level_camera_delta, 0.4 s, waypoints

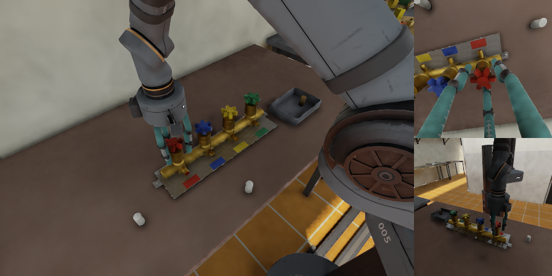R -114 456 376, 0 100 1, -39 0 -92, 58. Base. Camera 552, -4 74 67, 100 6 0

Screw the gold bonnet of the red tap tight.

R500499501500397499500 B500500500
